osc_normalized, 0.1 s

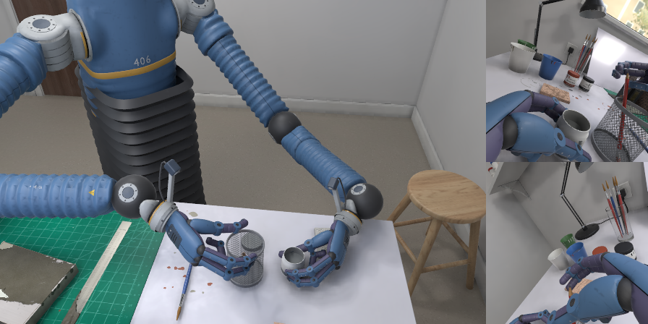R 863 -157 148, 41 86 -32, 88 -46 -13, 70, tips 15 -1 143, 24 84 142, 6 84 142, -9 31 71. L 884 -50 24, -47 -80 -37, -86 50 0, 42, tips 15 -19 147, 24 -75 143, 6 -78 143, -10 -36 58. Camera 1272 -468 735, -63 48 -61, 61 79 -1

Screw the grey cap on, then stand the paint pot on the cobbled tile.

[-0.018, -0.015, 0.064, -0.089, -0.019, 0.036, -0.20, 0.000, 0.000, 0.000, 0.000, 0.000, 0.000, 0.000, 0.000, 0.000, 0.000, 0.000, 0.000, 0.000, 0.000, 0.000, 0.000, 0.000, 0.000, 0.53, 0.000, 0.000, 0.000, 0.000, 0.000, 0.000, 0.000, 0.000, 0.000, 0.000, 0.000, 0.000]
